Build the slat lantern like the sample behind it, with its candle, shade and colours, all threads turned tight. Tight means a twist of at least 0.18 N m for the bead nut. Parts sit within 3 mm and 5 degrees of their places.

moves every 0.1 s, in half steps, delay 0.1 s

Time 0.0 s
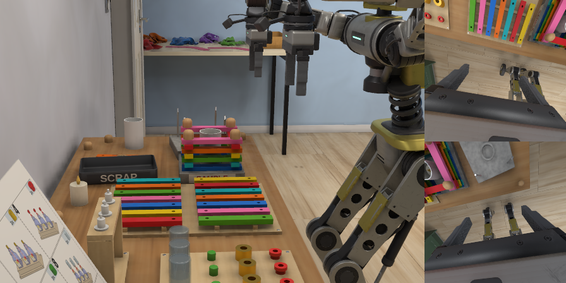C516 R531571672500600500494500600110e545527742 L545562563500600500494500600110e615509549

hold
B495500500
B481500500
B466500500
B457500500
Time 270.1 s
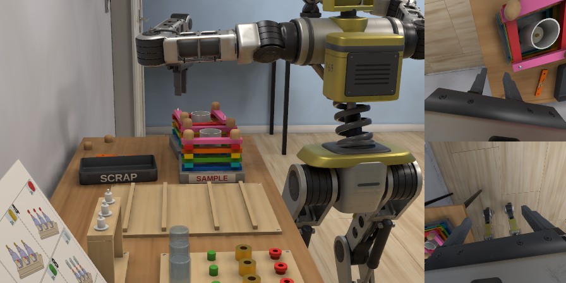C516 R580571731500600500598500519110e651526725 L474592699500600500479500402036e460548629

L500500500500392500500
L500500500500392500500
L500500500500392500500
L500500500500394500500
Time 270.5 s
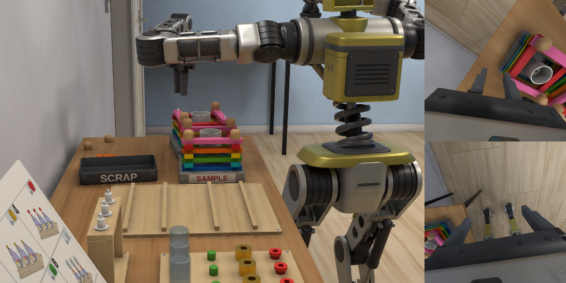C516 R580571731500600500598500519110e651526725 L474592699500600500564500423036e460548629

L502500501500400500500
L502500501500436500500
L500500500
hold
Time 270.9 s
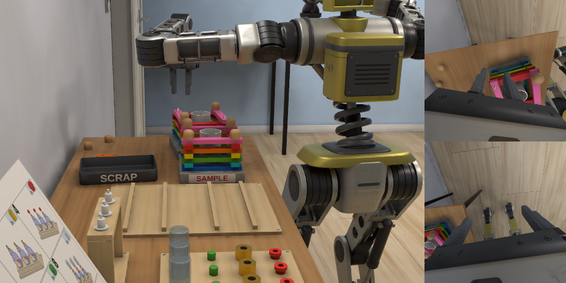C516 R580571731500600500598500519110e651526725 L475592699500600500596500470036e460549630

hold
hold
L485504494500492500506
L470508488500482500500
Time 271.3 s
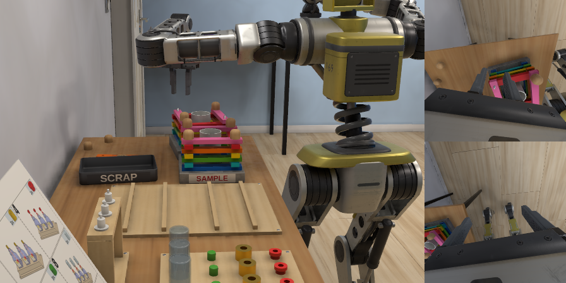C516 R580571731500600500598500519110e651526725 L473593699500600500596500474042e460548629

L455512482500472500500
L445514480500468500500
L442516477500466500500
L442518477500464500500
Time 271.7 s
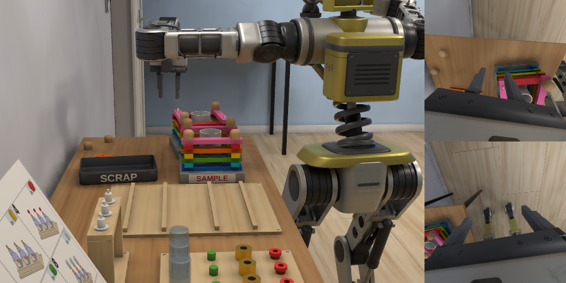C516 R580571731500600500598500519110e651526725 L462596695500600500600500496042e460543623

L441518476500464500500
L440516478502464501500
L441518476500464500500
L442518477500464500500
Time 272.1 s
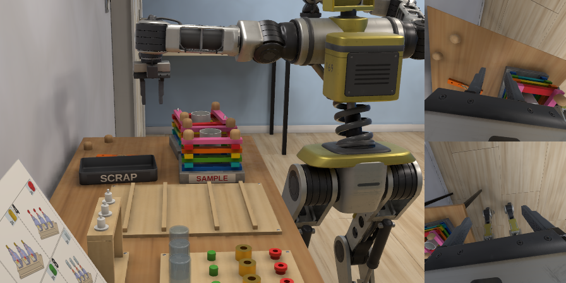C516 R580571731500600500598500519110e651526725 L451599690500600500598500521042e461539619

L442518479500464500500
L442518479500464500500
L441518476499464502500
L441520476499464502500
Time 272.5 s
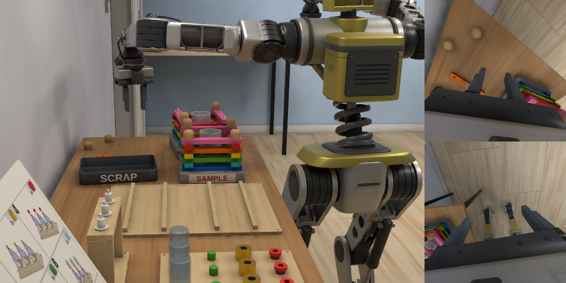C516 R580571731500600500598500519110e651526725 L438603685501600500589499546042e461538618

L442520477500464500500
L444520478500464500500
L442520479500464500500
L442522479499464502500
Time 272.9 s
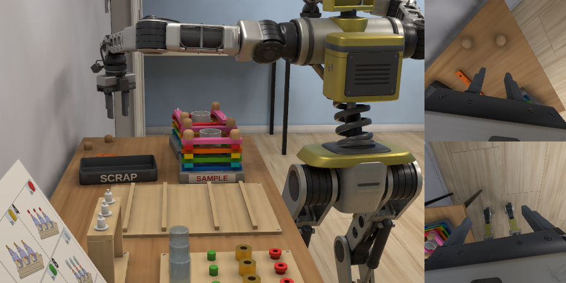C516 R580571731500600500598500519110e651526725 L425608680501600500572500569042e461539619

L442524477499464502500
L444524478500466500500
L446524479500466500500
L449526482499468502500
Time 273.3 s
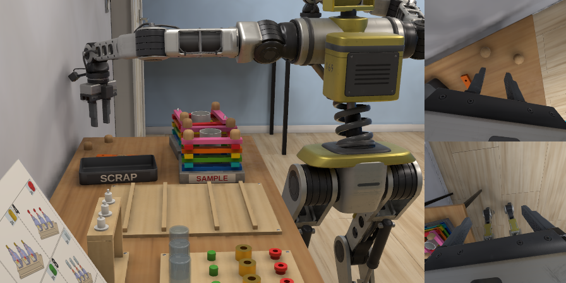C516 R580571731500600500598500519110e651526725 L411613675501600500548500588042e460546624

L458528486499480502500
L472526489500492500500
L485516494
L494506498
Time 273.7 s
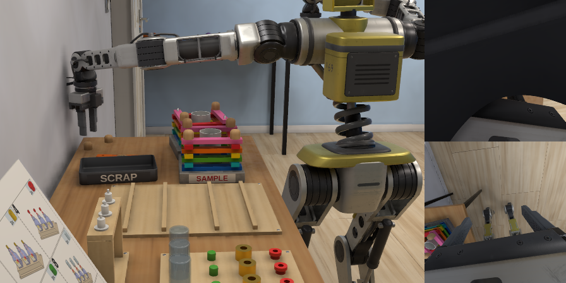C516 R580571731500600500598500519110e651526725 L405619672501600500540500592042e460551629

L500500500501500503500
L500500500
hold
L499502502
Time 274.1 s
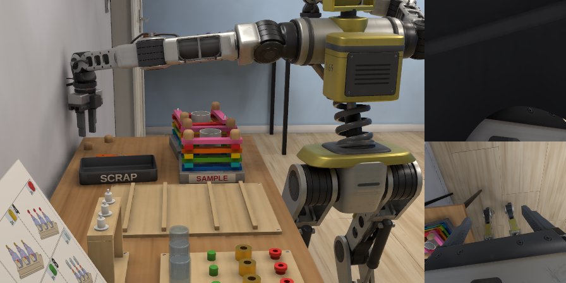C516 R580571731500600500598500519110e651526725 L405619672500600500540500592042e460551628

L497514501
L497528501498500499500
L497536501
L499536502
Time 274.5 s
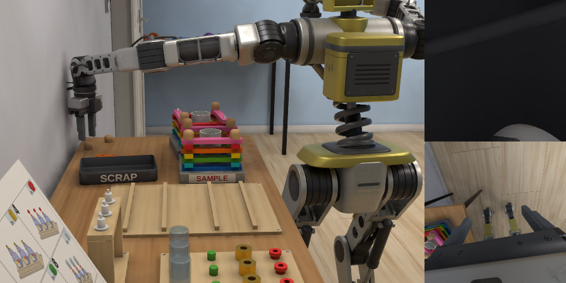C516 R580571731500600500598500519110e651526725 L404623673500600500540500592042e460553630

L501534498e500508511
L500528500
L500516500
hold
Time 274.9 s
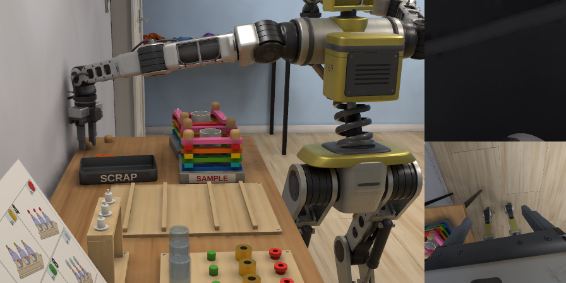C516 R580571731500600500598500519110e651526725 L404630673500600500540500592042e461556633

hold
L500498500500500500460
L500500500500500500460
L500500500500500500460
hold
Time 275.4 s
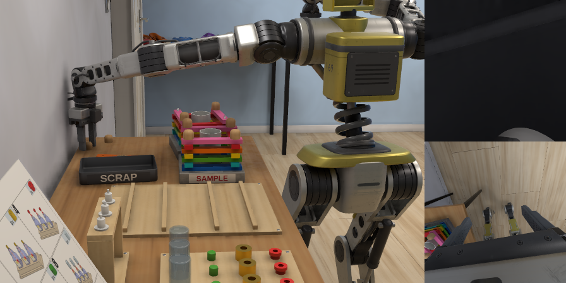C516 R580571731500600500598500519110e651526725 L404630673500600500540500592034e461556633

L500500500500500500466
hold
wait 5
Le499492502
hold
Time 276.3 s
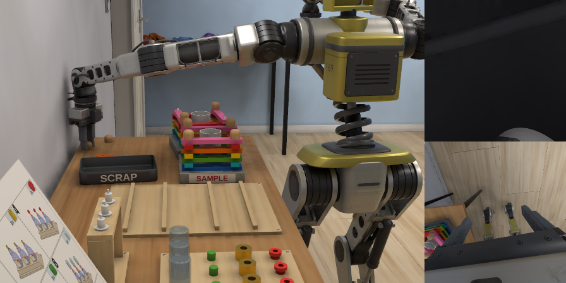C516 R580571731500600500598500519110e651526725 L404630673500600500540500592025e461556633

Le499486502
hold
Le499488504
hold
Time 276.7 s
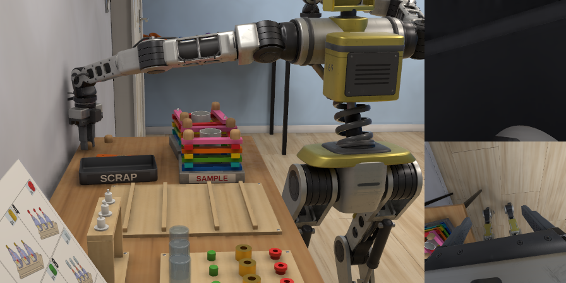C516 R580571731500600500598500519110e651526725 L404630673500600500540500592025e460553633

Le498490506
L500500500
Le497488507
hold
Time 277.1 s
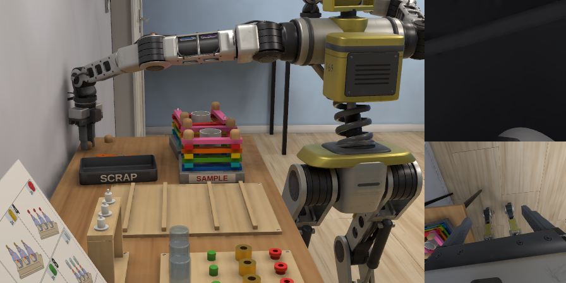C516 R580571731500600500598500519110e651526725 L404630673500600499540500592025e460552634

Le497490507
hold
Le497490507
hold
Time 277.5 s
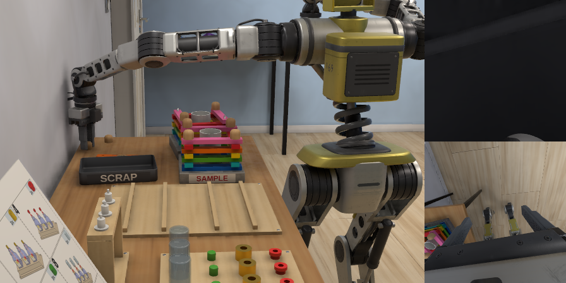C516 R580571731500600500598500519110e651526725 L404630673500600500540500592025e460549635

Le500486506
hold
Le499488508
hold
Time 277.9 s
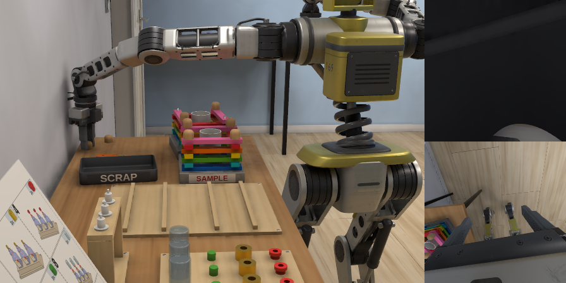C516 R580571731500600500598500519110e651526725 L404630673500600500540500592025e460547637

Re500502500 Le500490511
hold
hold
hold
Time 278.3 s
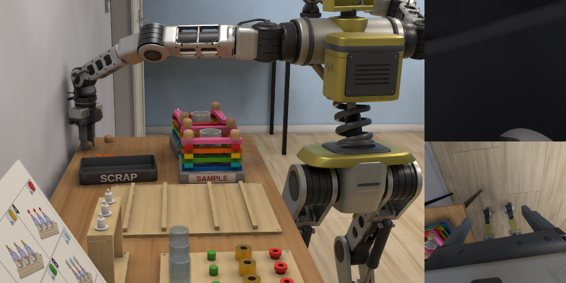C516 R580571731500600500598500519110e651526725 L404630673500600500540500592025e460545639

hold
L501478498
L501454498
L502434501
L506426502e498496456
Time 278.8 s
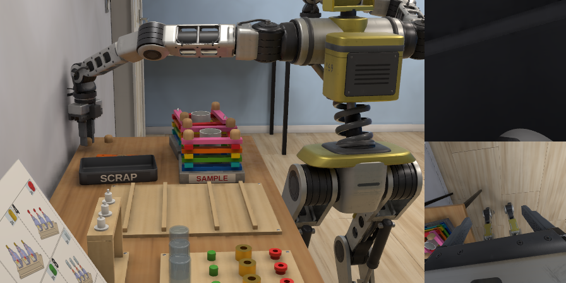C516 R580571731500600500598500519110e651526725 L404625673500600500540500592025e460543635

L520430504
L539436505
L561438509e505516439
L578440509e508518443
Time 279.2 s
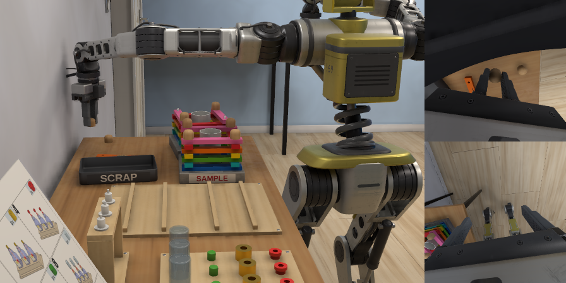C516 R580571731500600500598500519110e651526725 L410608674500600500540500592025e461545621

L588446511e508514452
L592454513e510516463
L595460514e508516473
L599464516e506508479
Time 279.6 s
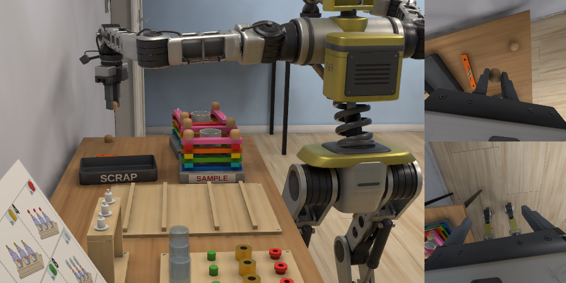C516 R580571731500600500598500519110e651526725 L427598676499600500540501592025e462548613

L602468515e504506489
L602472515
L603476517
L602482515
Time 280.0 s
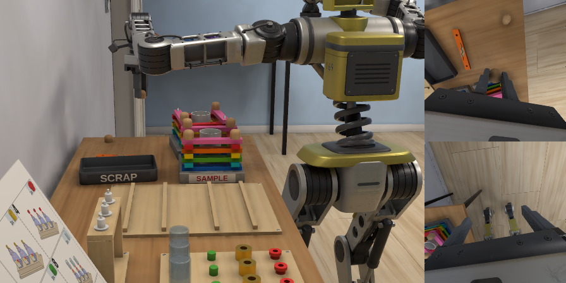C516 R580571731500600500598500519110e651526725 L448590679499600500539501592025e463550610

L595488514
L585496512
L561506509
L536512506501498498500
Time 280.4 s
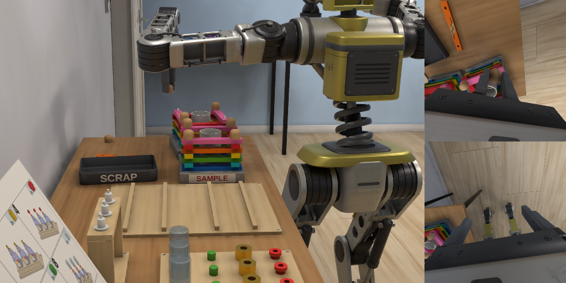C516 R580571731500600500598500519110e651526725 L470587682499600500540501592025e462548612

L516510502
hold
hold
L499524502
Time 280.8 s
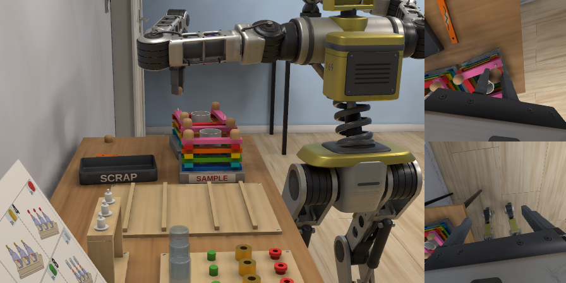C516 R580571731500600500598500519110e651526725 L473588682500600500539500592025e462548613

L499546502501502498500
L497546501
L500534500500500500500
L500524500
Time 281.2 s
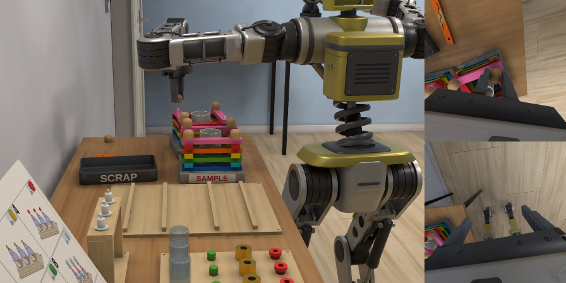C516 R580571731500600500598500519110e651526725 L473596683501600500539500592025e463548611

L500516500
L500512500
L500512500e501508498
hold
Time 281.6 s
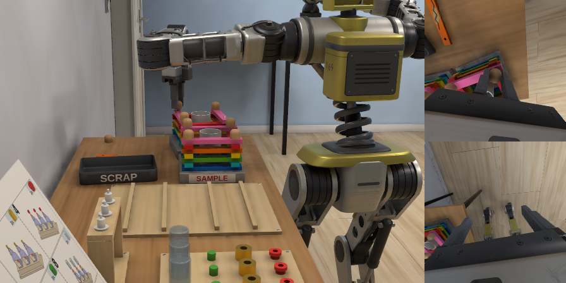C516 R580571731500600500598500519110e651526725 L473600683500600500539500592025e463549611

hold
hold
hold
L500502500500544500500
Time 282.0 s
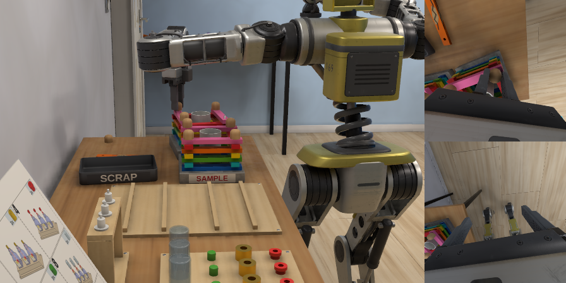C516 R580571731500600500598500519110e651526725 L473600683500600500539500592025e463549611

L500502500500586500500
L500502500500600500500
L500502500500602500500
L500502500500604500500e501504498
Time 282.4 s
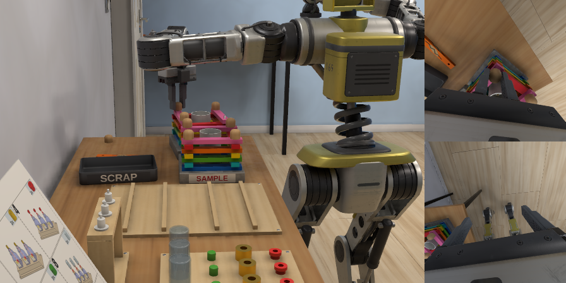C516 R580571731500600500598500519110e651526725 L473600683500600500584500554025e463548611

L500502500500604500500
L500502500500602500500
L500502500500602500500
L500502500501602498500
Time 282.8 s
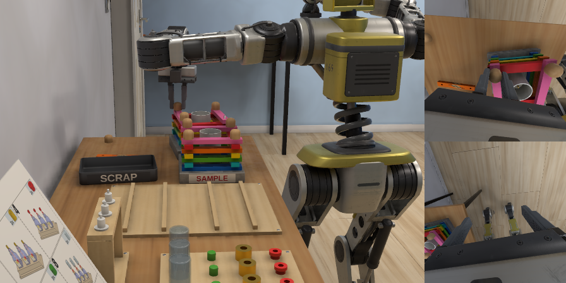C516 R580571731500600500598500519110e651526725 L473600683500600500598500480025e463548612

L500502500501602498500e501506496
L500502500500602500500
L500502500500602500500
L500502500500602500500
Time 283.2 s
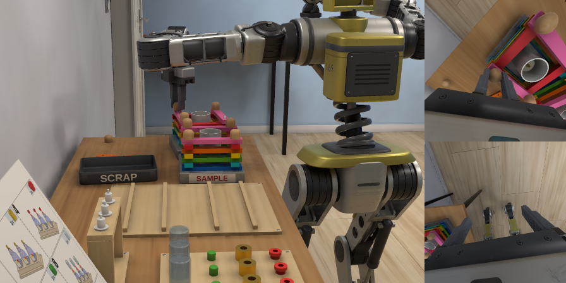C516 R580571731500600500598500519110e651526725 L473600683500600500557500417025e463549612

L500502500500602500500
L498502499500604500500e501506496
L498502499500604500500
L498502499500602500500
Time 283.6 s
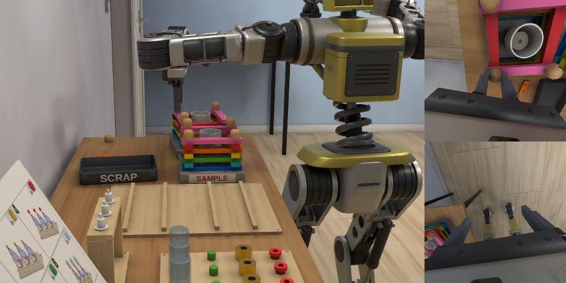C516 R580571731500600500598500519110e651526725 L473601683500600500483500402025e463548611

L498502499500602500500
L497502501500602500500
L499502502501602498500
L499502502501602498500e501506498
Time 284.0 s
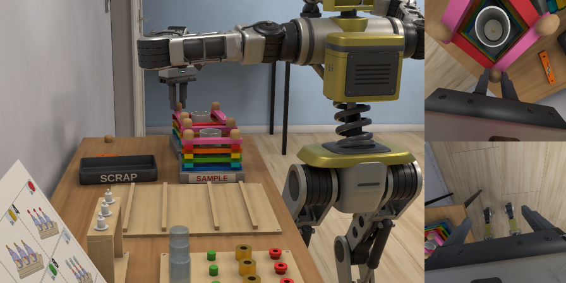C516 R580571731500600500598500519110e651526725 L473601682500600500414500449025e463548611

L499502502500596500500
L499502502502560501500
hold
hold
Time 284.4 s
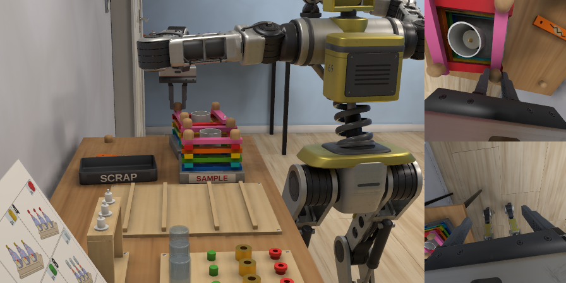C516 R580571731500600500598500519110e651526725 L473601682500600500400500492025e463548611

L499502502501500498500
hold
hold
L499502502500498500510
hold
